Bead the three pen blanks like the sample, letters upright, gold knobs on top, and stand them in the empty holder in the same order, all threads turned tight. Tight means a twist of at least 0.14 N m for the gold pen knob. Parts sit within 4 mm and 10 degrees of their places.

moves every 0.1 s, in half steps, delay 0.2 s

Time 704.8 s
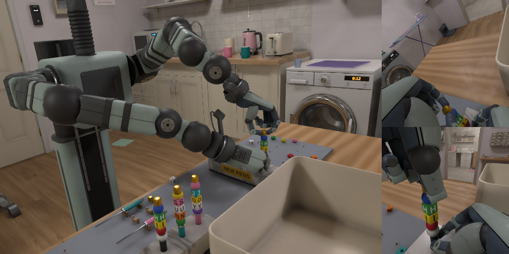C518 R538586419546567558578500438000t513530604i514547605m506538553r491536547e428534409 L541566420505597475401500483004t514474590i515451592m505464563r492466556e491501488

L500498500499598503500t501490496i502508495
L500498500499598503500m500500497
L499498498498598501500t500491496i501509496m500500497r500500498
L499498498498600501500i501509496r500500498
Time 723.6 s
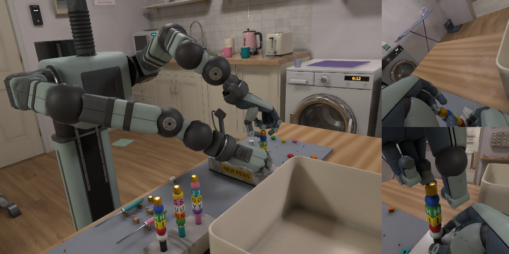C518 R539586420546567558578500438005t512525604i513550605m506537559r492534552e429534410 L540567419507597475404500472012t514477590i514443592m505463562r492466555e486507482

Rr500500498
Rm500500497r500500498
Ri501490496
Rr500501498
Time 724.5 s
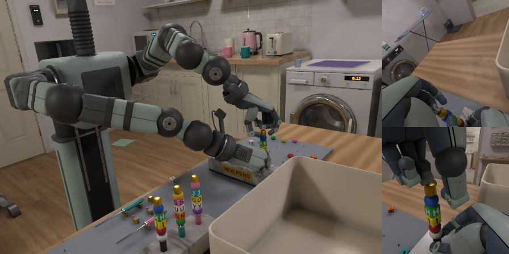C518 R539586420546567558578500438002t512527604i514547606m506537554r492535548e428534410 L540567419507597475404500472012t514477590i514443592m505463562r492466555e486507482

L502498523t500497500i500503500
Lt501495500i501505500
hold
Lt500501500i501505500
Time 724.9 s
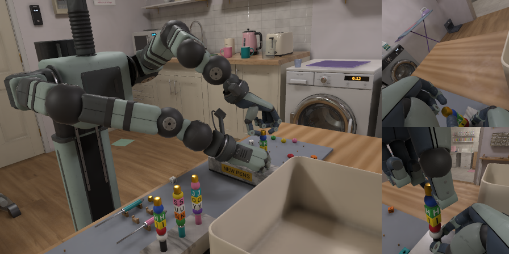C518 R539586420546567558578500438002t512528604i514547606m506537553r492536547e428534410 L541567421507597475404500472011t514477590i514444592m505463562r492466555e488504484

Li501505500
Lt500503500i500505500
Li500505500
Li500505500
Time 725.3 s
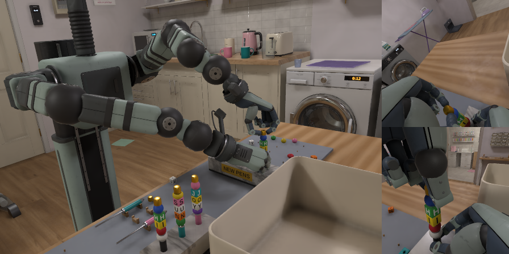C518 R539586420546567558578500438002t512528604i514547606m506537553r492536547e428534410 L541567421507597475404500472007t514476591i516450592m505463562r492466555e488504485

Li500501500
Lt500495499i500503498
Lt500491497i501506496m500500497r500500498
Lt501489495i502508494
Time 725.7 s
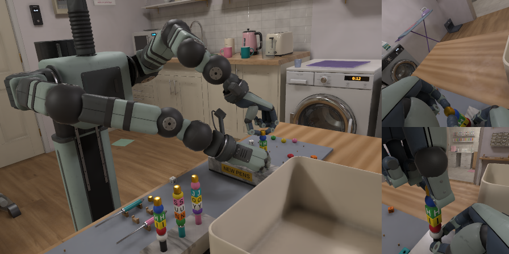C518 R539586420546567558578500438002t512528604i514547606m506537553r492536547e428534410 L541567421507597475404500471006t514478591i515454592m505463562r492466555e488504485

Lt501491496r500500497
Rt502508497 Lt501490496i502510494m500500497
L499498503500514500500r500500498
L501498502500538500500m500500497r500500498
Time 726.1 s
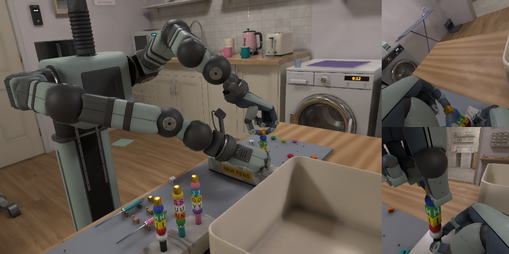C518 R539586420546567558578500438002t512528604i514547606m506537553r492536547e428534410 L541567421507597475404500472003t515474590i517454592m505463559r492466553e488504485

L502498504500562500500m500500497r500500498
L500498504498582501500t501494497i501508496r500500498
L499498503498594501500t501495498i501507497m500500498r500500498e572486590
L500498500498596501500t501494497m500499498r500499498
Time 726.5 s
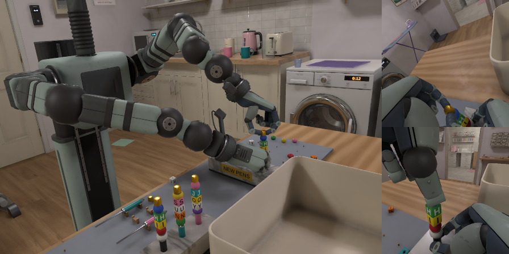C518 R539586420546567558578500438002t513528604i514547606m506537553r492536547e428534410 L541567421501597475400500497003t514474591i516454592m505463556r492466551e495499493

L499498498499598503500t500492496i502509495
L496498497499598503500i502510494r500499499
L496498497498598501500t500491495i502511493r500499499
L496498500498598501500
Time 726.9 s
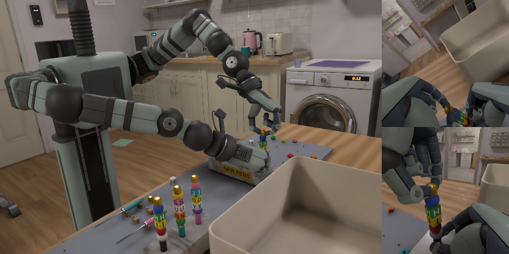C518 R539586420546567558578500438002t513527604i514547606m506537553r492536547e428534410 L541566421484597480421500561004t515474591i516454592m505462553r492466549e508497510

Rt503509498 L496498500498590501500i502510494r500499499
L494500501500576500500r500499499
L495500503500552500500t500495498i501505497
Lt500500501i499500500r500501501
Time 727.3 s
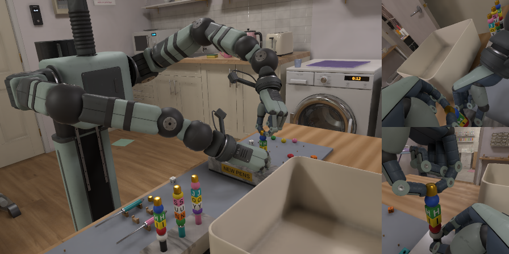C518 R539586420546567558578500438002t513527604i514547606m506537553r492536547e428534410 L541567420475597494479500598004t515474590i515454592m505462553r492465548e512506509

L495500504501506502500t500501500r500501501
Li500499500
Lt500501499
Lt500502500i500499500
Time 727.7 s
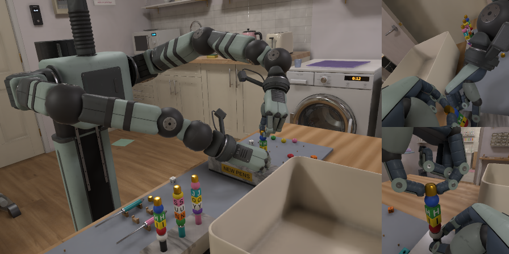C518 R539586420546567558578500438002t513527604i514547606m506537553r492536547e428534410 L540567420474597500502500600005t515475591i515452592m505462553r492465548e511512504

Lt500506500i499495500
Lt499508500i498488499m500501504r500501504
Lt499507501m500500505r500501505
Lt499502500i499493499m500500505r500501505
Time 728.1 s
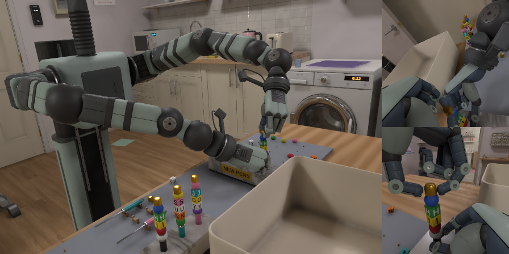C518 R539586420546567558578500438002t513527604i514547606m506537553r492536547e428534410 L540567420474597501502500600011t515479591i515449592m505462553r492465548e511512504

Lm500500505r500500504
Lt500497499m500501504r500500503
Lm500501504
L497496504
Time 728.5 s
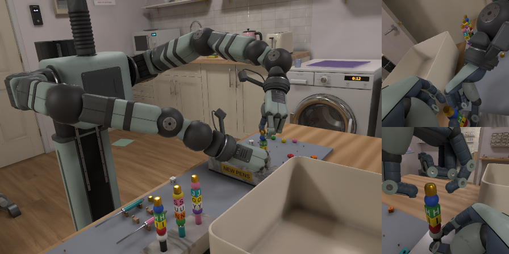C518 R539586420546567558578500438002t513527604i514547606m506537553r492536547e428534410 L540567420474597501502500600019t514483591i514440591m505463560r492466554e511512504

L497494504500488500500m500500501
L497494504499470498500
L496494506499444498500
L496494506500418500500
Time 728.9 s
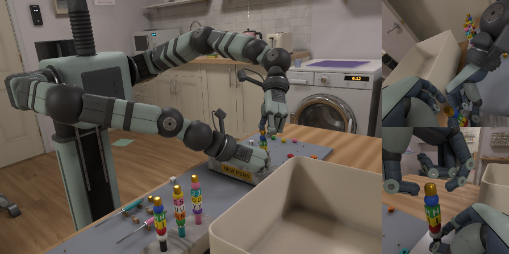C518 R539586420546567558578500438002t513527604i514547606m506537553r492536547e428534410 L540566420474596499496500600016t514481590i514440591m505464562r492466555e511511505

L498496505502404499500
L498498505502398499500e480468496
L497498504501398497500
L497498504501398497500
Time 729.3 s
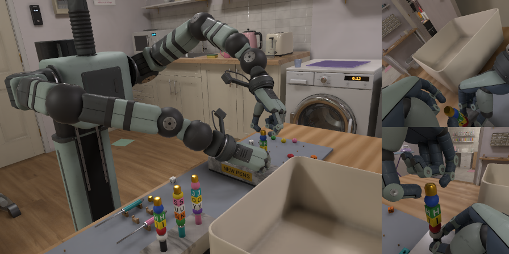C518 R539586420546567558578500438002t513527604i514547606m506537553r492536547e428534410 L541566421479596485439499580016t514481590i514440591m505464562r492466555e510500512

L495498504501398497500
L495500504501396497500
L495502503502408499500t500497500i500503500
L494504501500430500500t500498500
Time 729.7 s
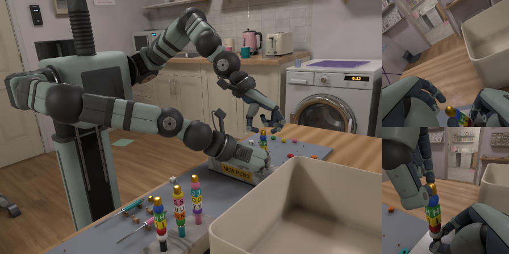C518 R539586420546567558578500438002t513527604i514547606m506537553r492536547e428534410 L541566421496597474401500517016t514481590i514440591m505464562r492466555e502496502

L494504501500454500500t500499500i500501500
Li500501500
L497500504500496500500t500496499i501504499m500500498r500500499
Lt500500501i500501500m500499500r500500501
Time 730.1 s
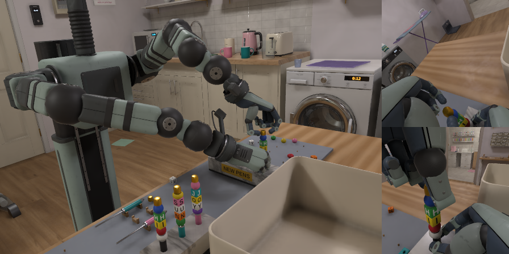C518 R539586420546567558578500438002t513527604i514547606m506537553r492536547e429534410 L541567421507597475404500472013t514479590i514442591m505464562r492466555e490504485

Lt500497499i500504499m500500499r500500499
Lt500501501i499499501m500500501r500500501
L497498504
L498498505i500498501
Li500499500
L498498505
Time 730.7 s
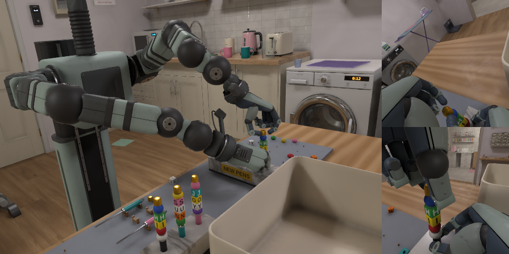C518 R539586420546567558578500438002t513527604i514547606m506537553r492536547e428534410 L541567421507597475404500472011t514477590i514444592m505464562r492466555e489505485

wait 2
Ri501487495 Lt500496500i500504500
L497498504t500495500i500505500
hold
Lt500502500i500505500
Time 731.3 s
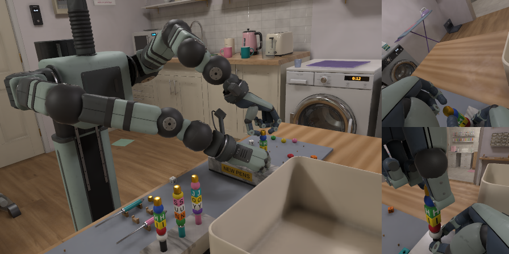C518 R539586420546567558578500438002t513527604i514547606m506537553r492536547e428534410 L541567421507597475404500472011t514477591i514444592m505463562r492466556e489504485

Li500505500
Li500505500
Li501505500
Li501505500
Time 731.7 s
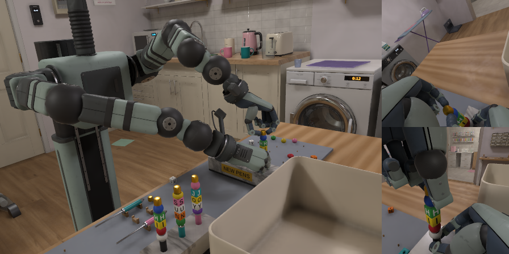C518 R539586420546567558578500438002t513527604i513547606m506537553r492536547e428534410 L541567421507597475404500472007t514476591i515450592m505463562r492466556e489504485

Li501505499
Lt501496499i501503498r500500499
Lt501492497i501505496m500500498r500500497
Lt501489495i501508494m500500497
